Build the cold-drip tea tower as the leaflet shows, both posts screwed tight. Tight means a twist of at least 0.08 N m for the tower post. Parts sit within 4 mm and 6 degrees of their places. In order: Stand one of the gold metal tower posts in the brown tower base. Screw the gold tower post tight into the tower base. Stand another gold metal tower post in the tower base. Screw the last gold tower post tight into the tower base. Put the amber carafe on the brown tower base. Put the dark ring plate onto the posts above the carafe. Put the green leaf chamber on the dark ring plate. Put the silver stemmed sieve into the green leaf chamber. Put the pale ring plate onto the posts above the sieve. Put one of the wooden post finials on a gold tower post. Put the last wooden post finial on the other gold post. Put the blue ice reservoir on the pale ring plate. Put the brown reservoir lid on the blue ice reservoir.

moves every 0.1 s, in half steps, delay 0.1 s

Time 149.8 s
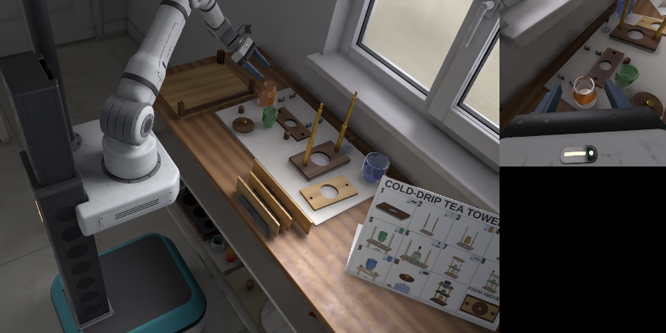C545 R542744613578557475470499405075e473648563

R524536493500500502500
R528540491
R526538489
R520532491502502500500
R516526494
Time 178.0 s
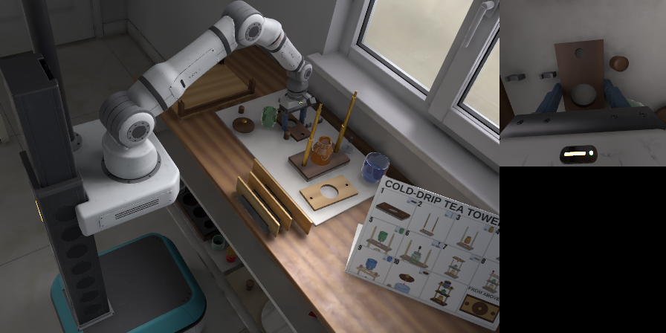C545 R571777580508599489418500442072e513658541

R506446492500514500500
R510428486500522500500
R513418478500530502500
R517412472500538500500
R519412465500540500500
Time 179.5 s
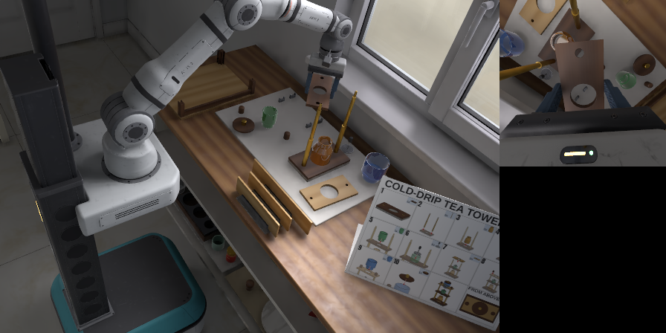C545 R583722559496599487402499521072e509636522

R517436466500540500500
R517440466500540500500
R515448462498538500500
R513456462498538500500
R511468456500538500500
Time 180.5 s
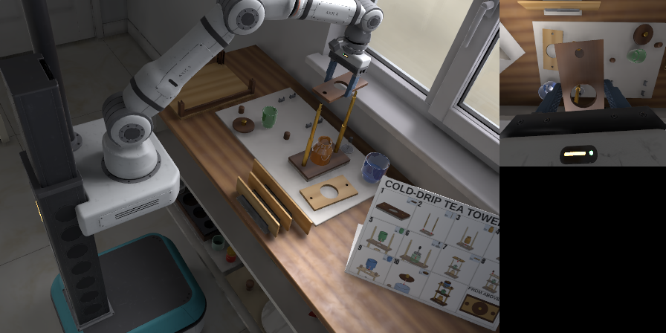C545 R589702538489599491437499578072e510631509

R500506484500508500500
hold
hold
hold
R498500500
R496502500
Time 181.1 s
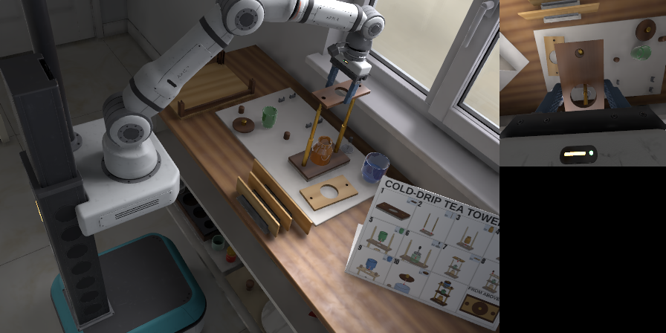C545 R589703534488599492443499582072e510630507

R496504500498500500500
R498510500
R498514500
R500518500
R500518500
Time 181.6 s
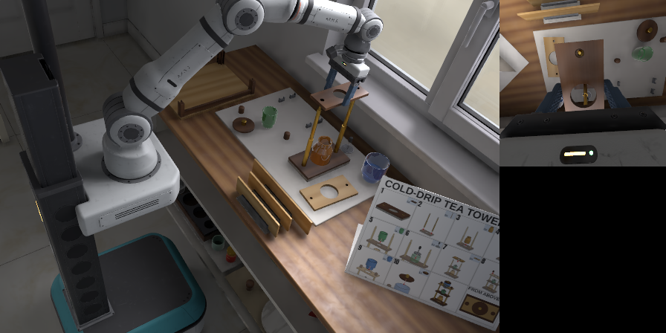C545 R588706534488599491443500582072e510630507

R500520500
R500520498
R500516498
R500510500
hold
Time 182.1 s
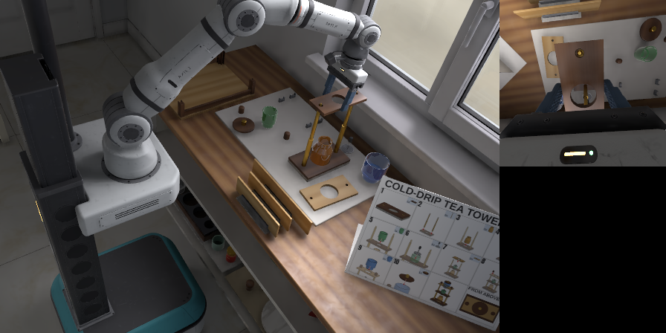C545 R589711534488599491443500582072e511631508

R498500500
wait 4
R500500500
hold
hold
R500502500
R500504500
R500508500
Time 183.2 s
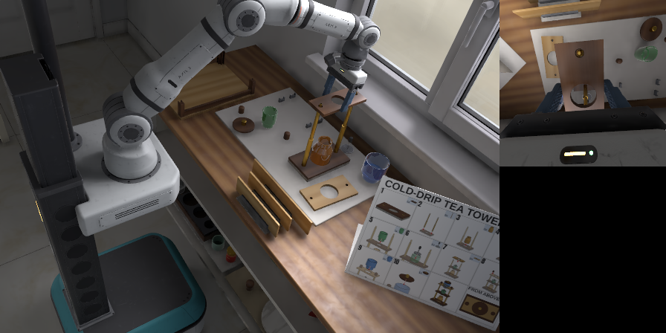C545 R588711534488599491443500582072e511631508

R500508500
R500508498
R500506498
hold
hold
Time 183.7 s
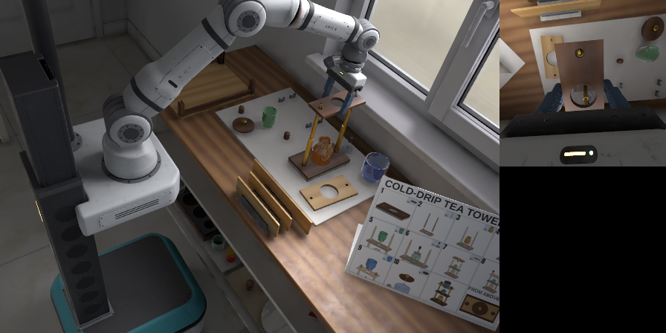C545 R589713534488599491443500582072e511632508

hold
R500506500
R498514502
R498532502
R498546502
R500560500
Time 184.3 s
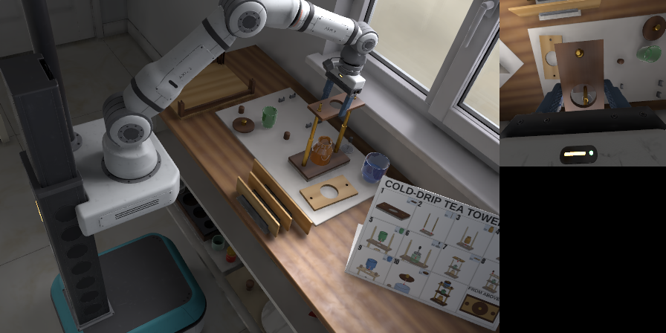C545 R588716534488599491443500582072e512632508

R500566500
R500570500
R500570500
R500562500
R500550500
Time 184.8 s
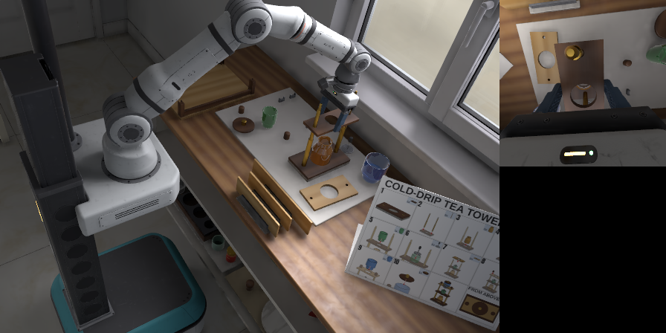C545 R588733534488599491443500582072e516637510

R498534500
R498522500
R500514500
R500510500
hold
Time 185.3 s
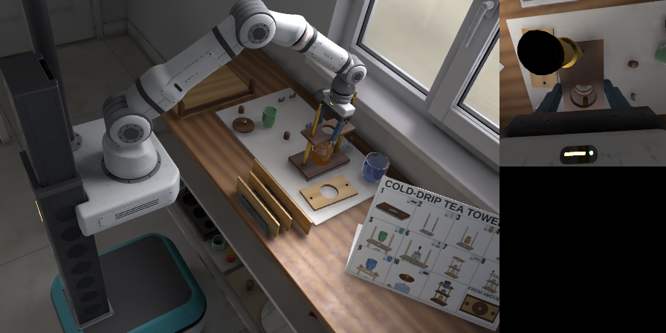C545 R588742534488599491443500582072e518640511

hold
R500504500500500500517
hold
hold
hold
hold
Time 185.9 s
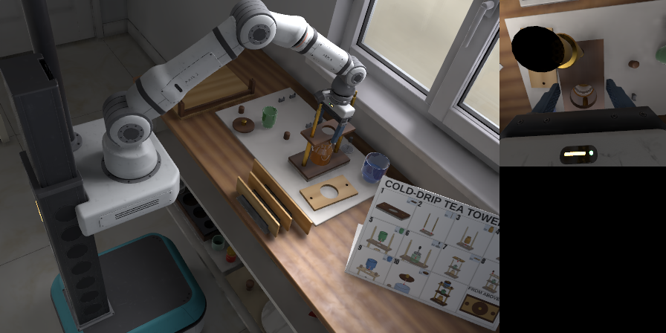C545 R588743534488599492443500582086e519641511

hold
R500494500
R500488500
R500476500
R502462502
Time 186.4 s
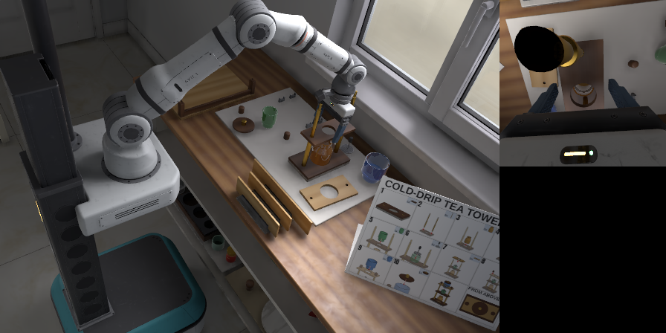C545 R588741534488599492443500582089e518640511

R504446502
R506434504
R504436502
R504450502
R502470502
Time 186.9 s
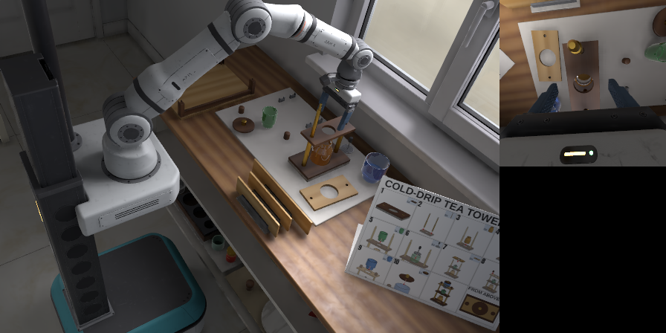C545 R589727535488599492443500582089e515636510

hold
R500496500
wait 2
R494504504498496500493
R488506508494490500500
R480512515490482500500
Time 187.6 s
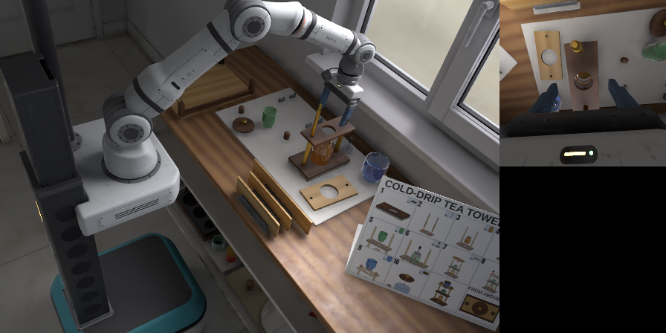C545 R589725535488599491443500582089e514636510

R475514521486474500500
R471518525482468500500
R469518527480466499500
R469520527480466499500
R467518525480466499500
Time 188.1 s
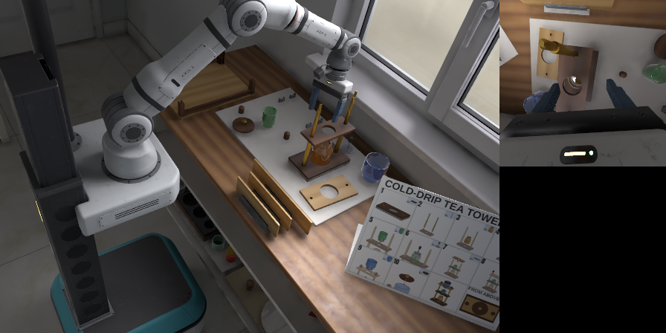C545 R583729540492597476426510567082e511635516

R469520527480466501500
R469518527480464501500
R469520527480464501500
R471518529482466498500
R469518529482466498500
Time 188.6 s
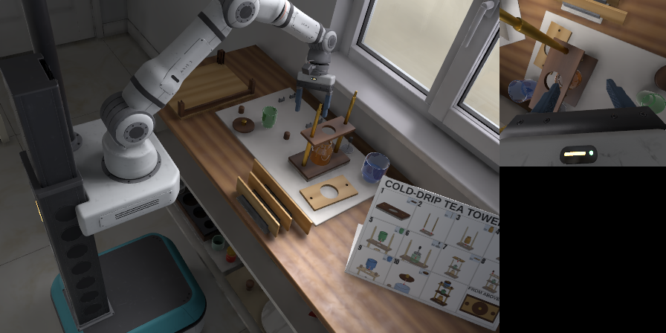C545 R575734547502591459410519539082e506635525

R471518529480466499500
R471518529480466499500
R471518529480466499500
R471516529480466501500
R469516529480466501500
